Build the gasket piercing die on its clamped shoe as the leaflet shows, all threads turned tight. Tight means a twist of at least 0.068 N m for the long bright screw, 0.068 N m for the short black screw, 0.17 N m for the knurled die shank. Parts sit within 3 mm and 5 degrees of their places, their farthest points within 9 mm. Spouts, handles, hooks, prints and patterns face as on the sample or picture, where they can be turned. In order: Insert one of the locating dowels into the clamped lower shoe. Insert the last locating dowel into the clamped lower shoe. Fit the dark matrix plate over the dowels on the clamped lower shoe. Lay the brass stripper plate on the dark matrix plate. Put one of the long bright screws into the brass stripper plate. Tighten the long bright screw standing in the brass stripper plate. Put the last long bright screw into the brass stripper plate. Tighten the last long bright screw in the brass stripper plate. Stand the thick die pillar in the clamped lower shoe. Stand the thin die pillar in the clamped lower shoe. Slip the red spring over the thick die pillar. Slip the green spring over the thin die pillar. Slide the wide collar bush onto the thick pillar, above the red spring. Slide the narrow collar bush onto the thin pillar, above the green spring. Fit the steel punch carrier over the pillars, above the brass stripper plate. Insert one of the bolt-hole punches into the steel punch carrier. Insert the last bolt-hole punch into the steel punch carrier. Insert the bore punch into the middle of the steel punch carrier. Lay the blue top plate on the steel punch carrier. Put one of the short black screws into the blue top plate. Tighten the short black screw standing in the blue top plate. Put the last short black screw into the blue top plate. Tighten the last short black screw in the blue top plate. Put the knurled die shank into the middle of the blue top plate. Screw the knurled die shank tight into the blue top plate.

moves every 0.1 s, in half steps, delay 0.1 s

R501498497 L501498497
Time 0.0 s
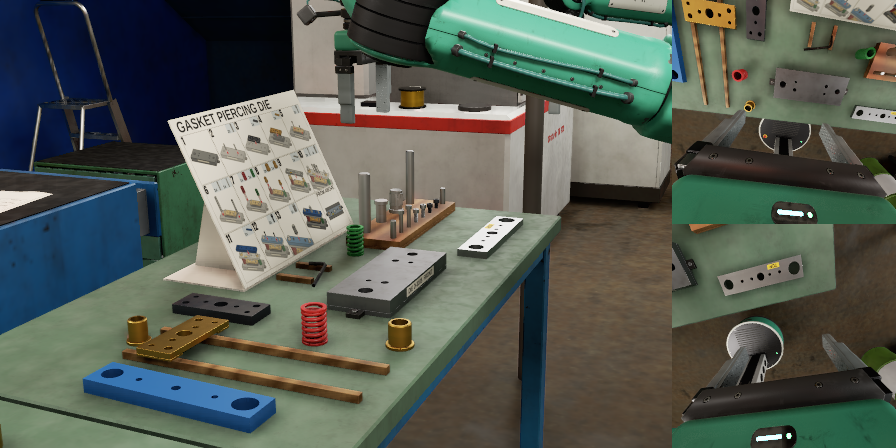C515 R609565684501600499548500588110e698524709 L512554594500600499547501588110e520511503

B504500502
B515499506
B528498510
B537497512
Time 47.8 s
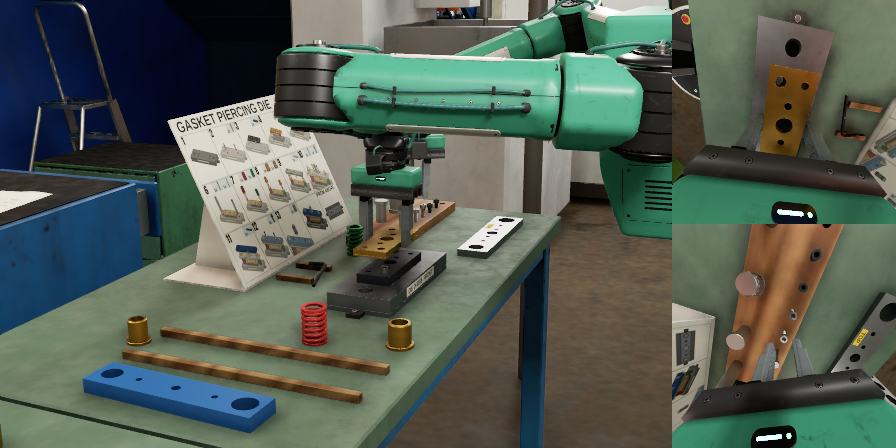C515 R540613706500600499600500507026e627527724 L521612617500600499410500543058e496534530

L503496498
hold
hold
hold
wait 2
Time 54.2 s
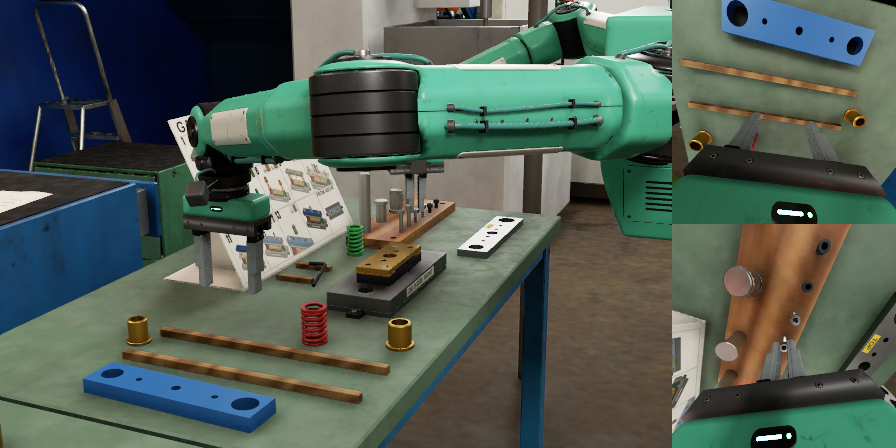C515 R540620706501600500600499507010e625530724 L463604542500600499410500543068e509532463

hold
R503488501
R503470501
R502444499
R500426493500496500500
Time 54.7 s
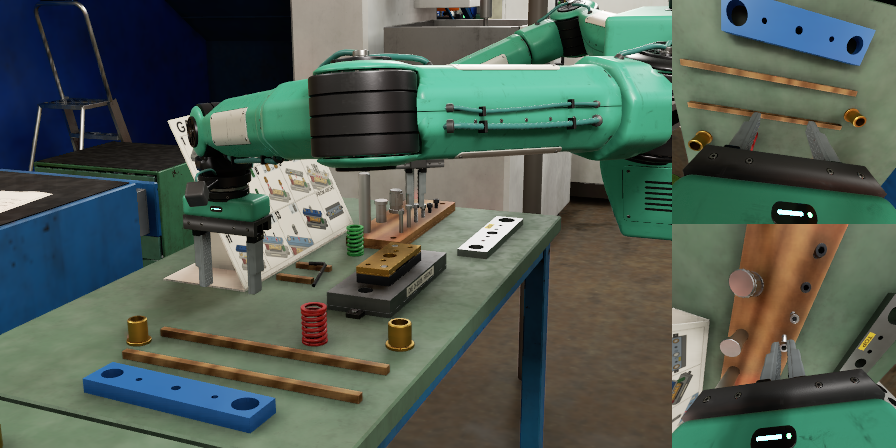C515 R540616706501600500600499507010e626529724 L463604542500600499410500543068e509532463

R493420461500480500500e490464492
R482424427502462499500e468458485
R475444401502450499500
R470466388500442500500
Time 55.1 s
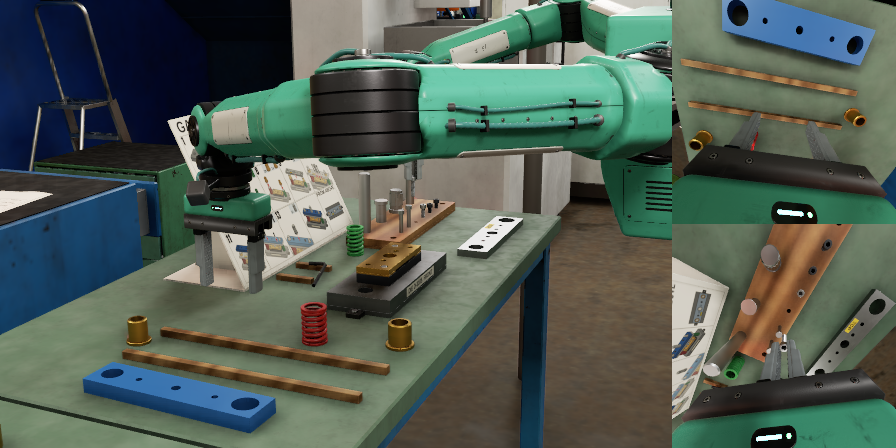C515 R537599695500600501596499527010e625522722 L464604542500600499410500543068e509532463

R471482382500438500500
R471492382500438500500e419490465
R470496380497438499500e414490459
R470498380497438499500e413496453
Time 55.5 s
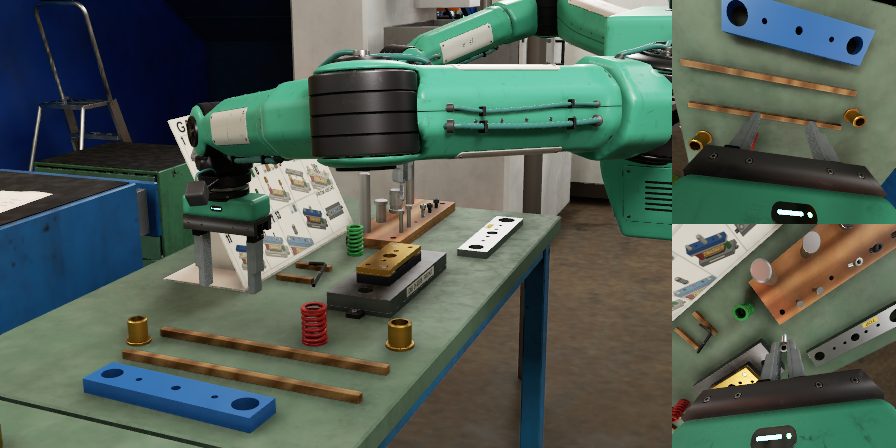C515 R529596669501600501573499569010e609518716 L463604542500600499410500543068e509532463

R467502380500436500500e412502448
R468506381500436500500e413504443
R470508380498438501500
R471512382498438501500
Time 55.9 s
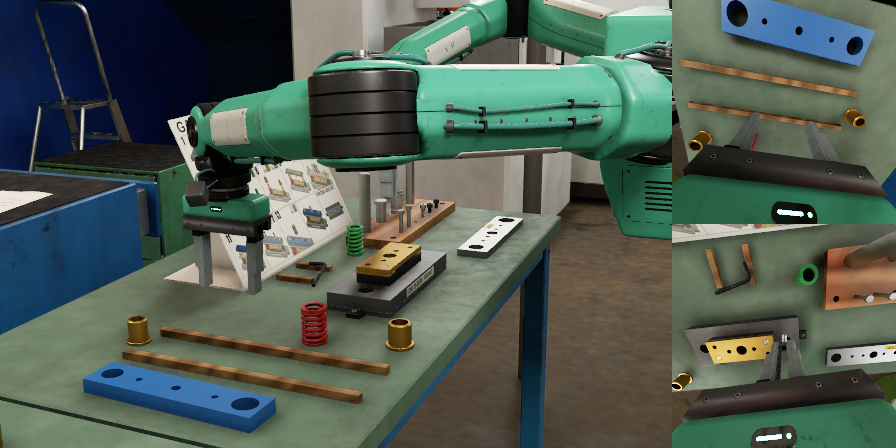C515 R522597642501600500531499595010e590517705 L463604542500600499410500543068e509532463

R471516385498438501500
R470518388500440500500e426518422
R475518401500448500500
R482518423498460501500
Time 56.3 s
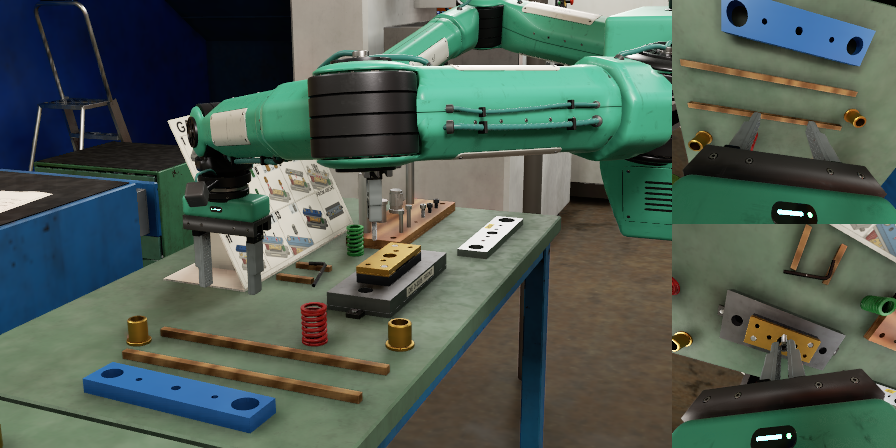C515 R514601616501600500485500599010e572521689 L463604542500600499410500543068e509532463

R489516452498474501500
R495512475498484501500
R501504490
hold
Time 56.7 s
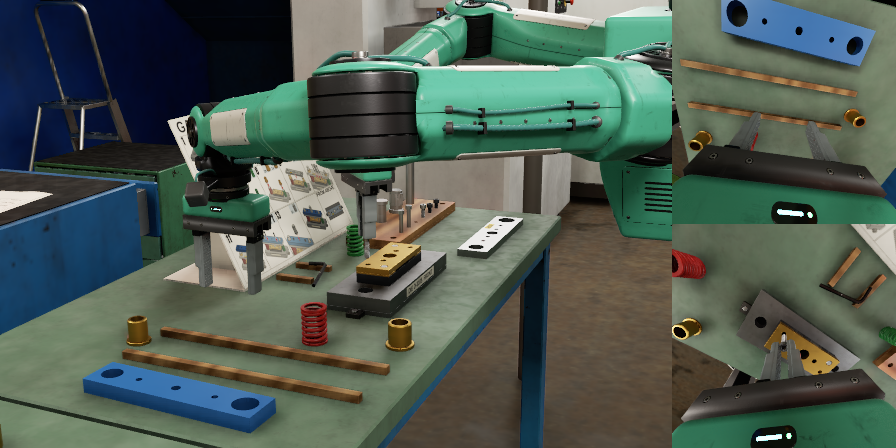C515 R512605606501600500467501594010e565525679 L463604542500600500410500543068e509532463

R503498501
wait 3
R504500502
R504500507
hold
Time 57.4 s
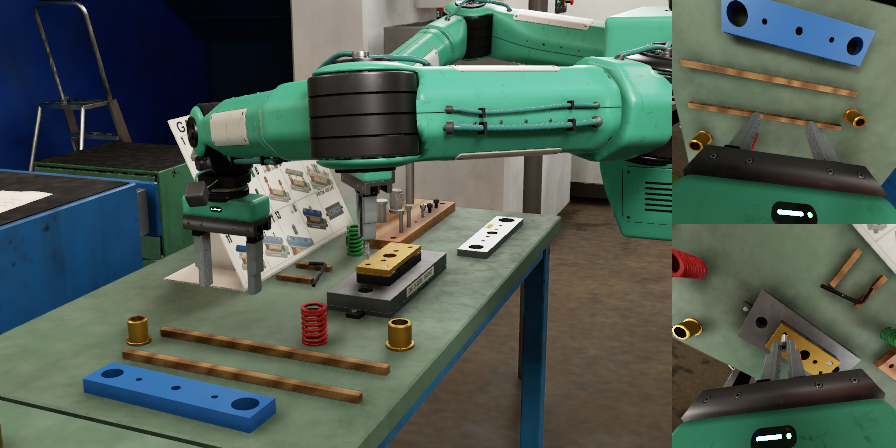C515 R512605606501600500467501594010e565525679 L463604542500600500410500543068e509532463

R504498502
hold
hold
R503506501
R503512501
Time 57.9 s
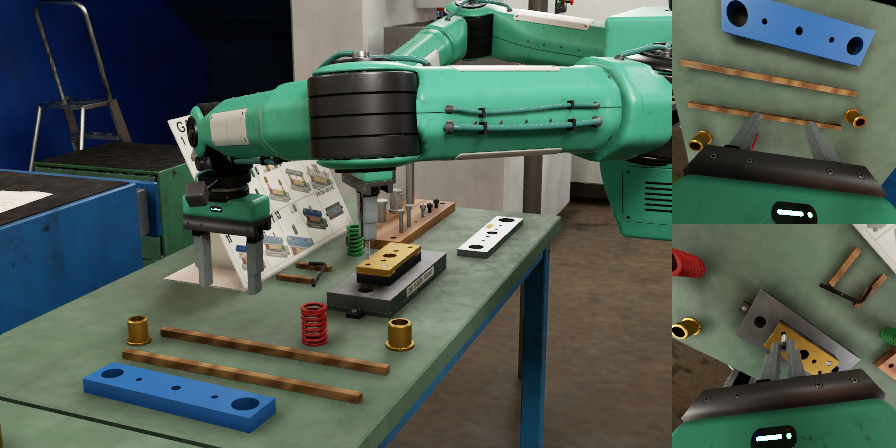C515 R512605606501600500467501594010e565525680 L463604542500600500410500543068e509532463

R504514499
R503510501
R503504501
R503500501501500502500
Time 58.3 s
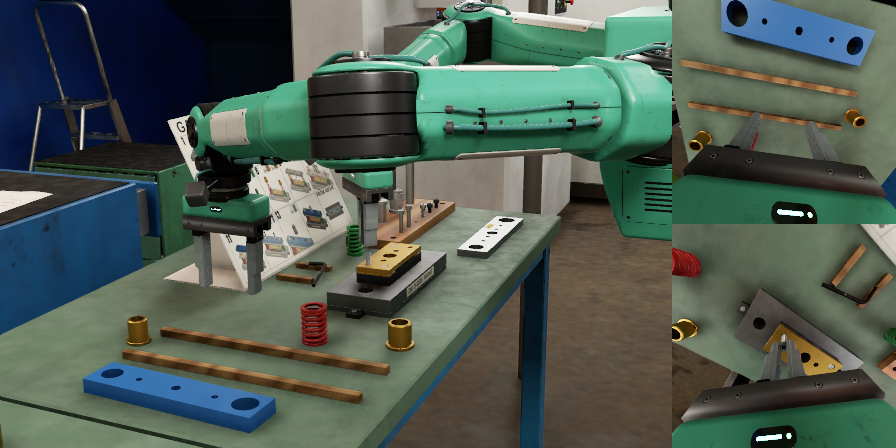C515 R512608606501600500467501594010e564527680 L463604542500600500410500543068e509532463

hold
hold
R503508501
R503520501
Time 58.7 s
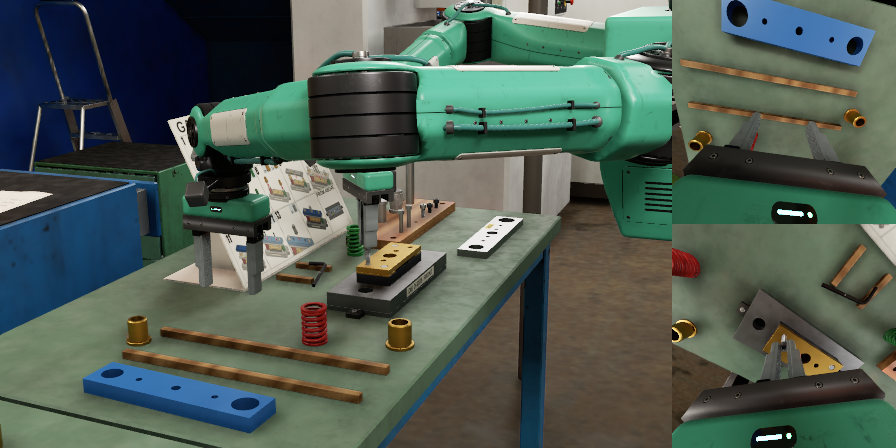C515 R512608606500600500467500594010e564527679 L463604542500600500410500543068e509532463

R503522501
R503518501
R503512501
R503508501
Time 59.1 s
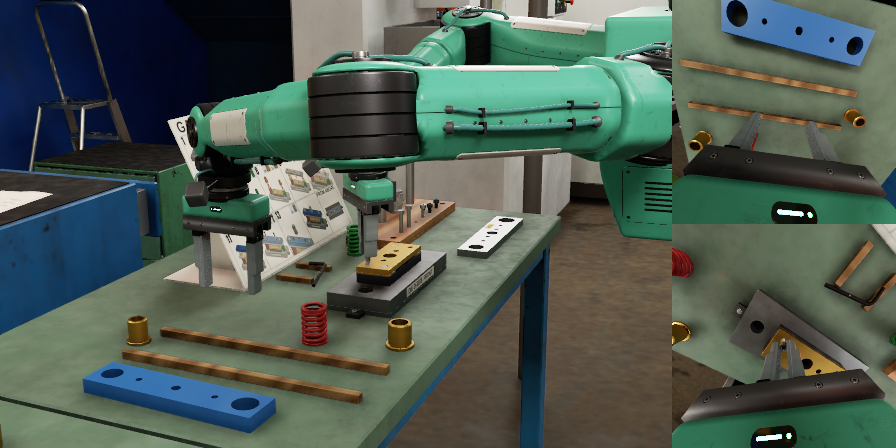C515 R512612606500600500467500594010e564529679 L463604542500600500410500543068e509532463

R501506502
R501506502500508500500
R503504501500548500500e497500495
R503504501500594500500
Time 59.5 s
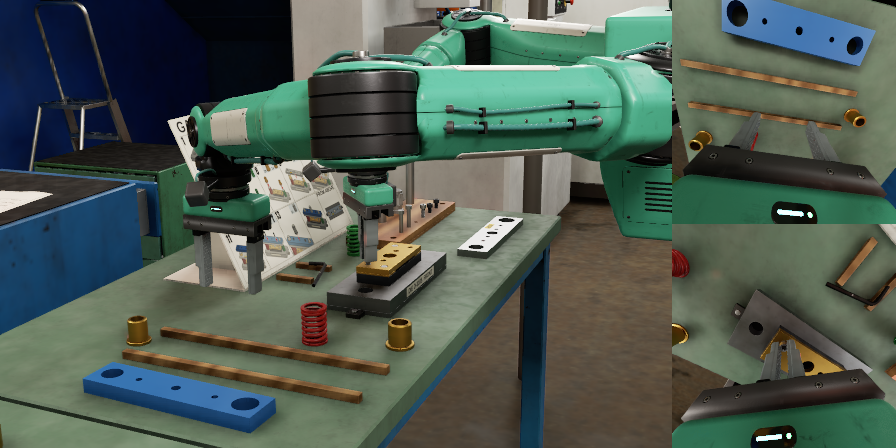C515 R512614606500600500469500595010e563530679 L463604542500600500410500543068e509532463

R503504501500612500500e497492492
R503504501500616500500
R503504501500618500500
R503504501500618500500
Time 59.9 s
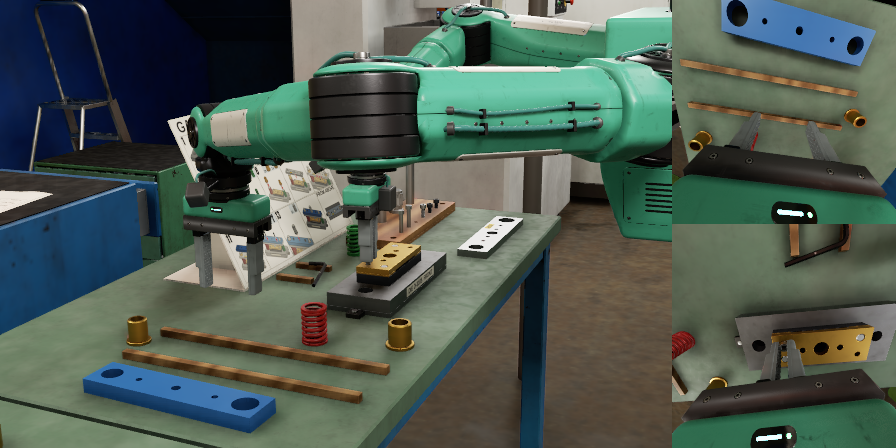C515 R512614606501600500546500589010e563528678 L463604542500600500410500543068e509533463

R502504499500618500500
R502504499500616500500e495488489
R502504499500616500500
R503504501500616500500
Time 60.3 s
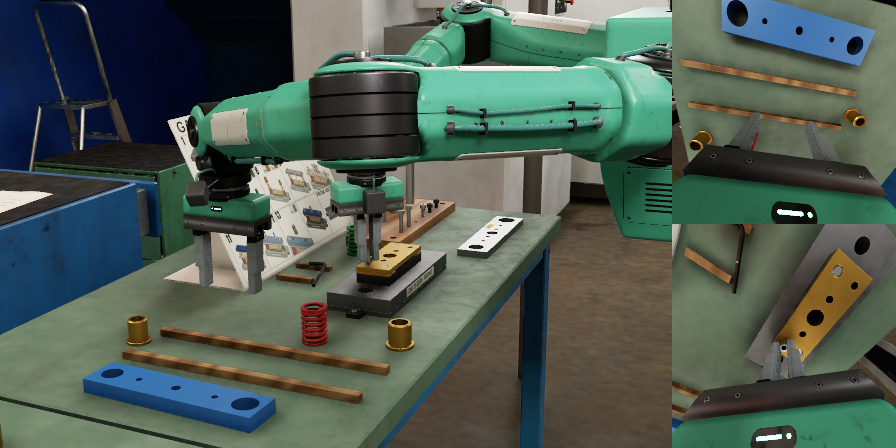C515 R512614606501600500598499520010e563526677 L463604542500600499410500543068e509532463

R501504502500618500500
R501504502500618500500
R501504502500618500500e496490491
R501504502500616500500
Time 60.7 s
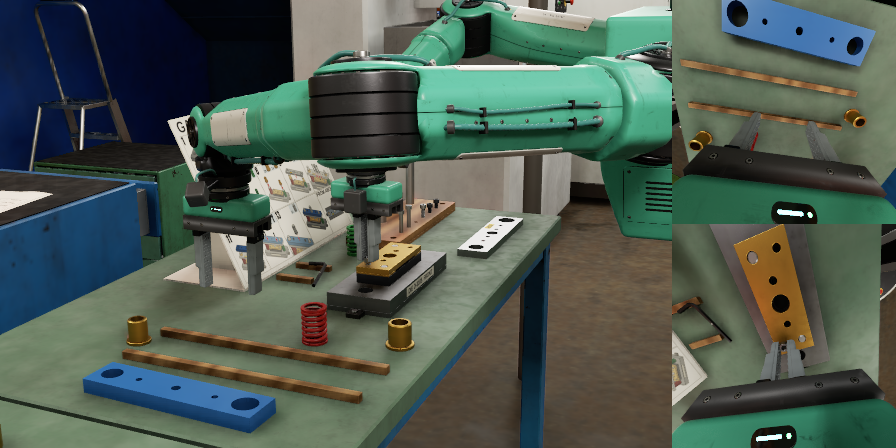C515 R512614606501600499577499436010e563523676 L463604542500600500410500543068e509532463

R501504502500616500500
R501504502500618500500e496482483
R501504502500618500500
R501504502500618500500
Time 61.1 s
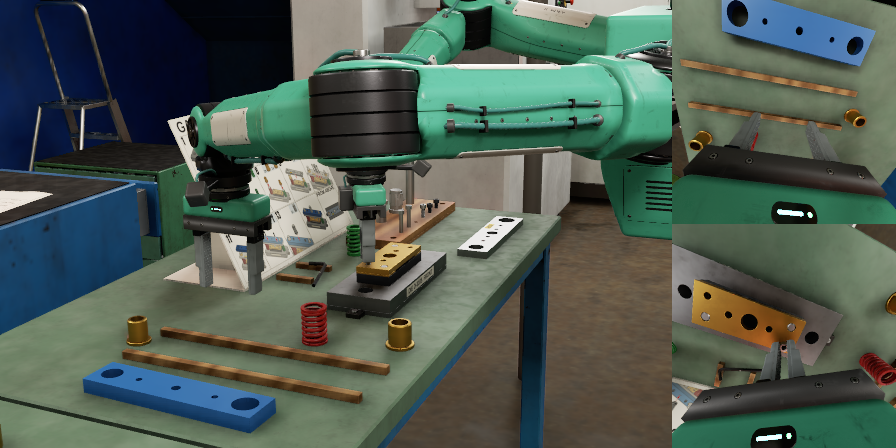C515 R512614606500600499499499400010e563519674 L463604542500600499410500543068e509532463

R501506502500616500500
R503506501500616500500
R504506502500618500500
R504506502500616500500e497474478
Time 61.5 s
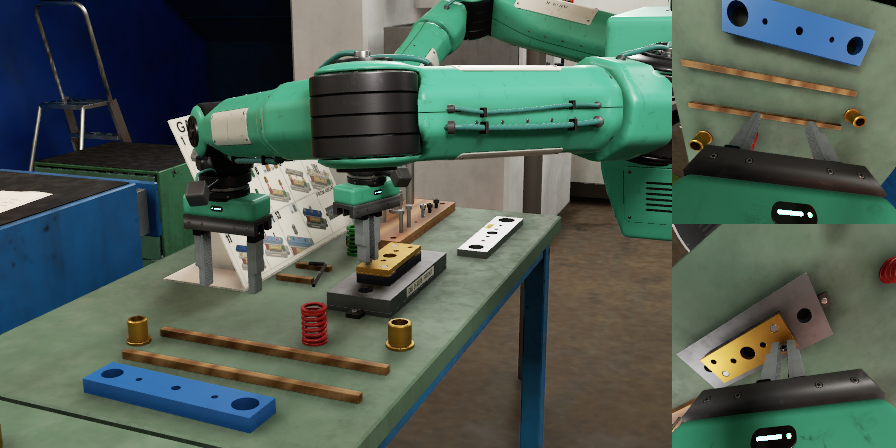C515 R512614606500600499421499438010e563514671 L463604542500600500410500543068e509532463

R504506502500604500500
R504506502499588498500
R504506502499552498500
hold
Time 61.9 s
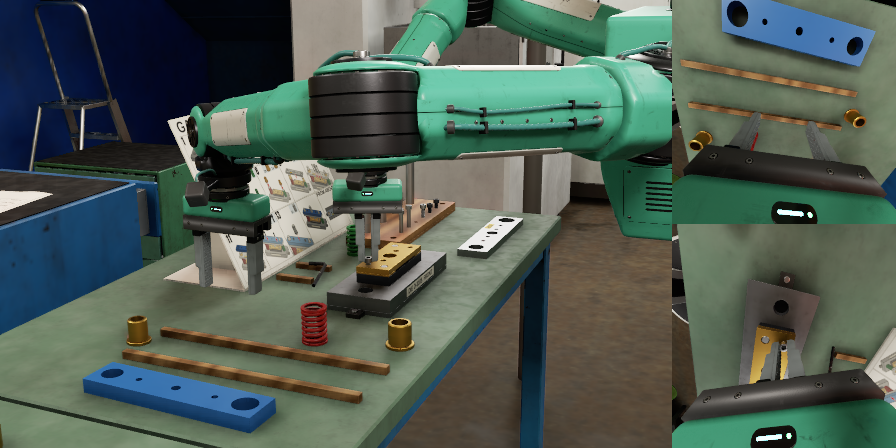C515 R512614606500600499401500512010e562508667 L463604542500600500410500543068e509532463

R503506501500504500500
hold
hold
R503498501
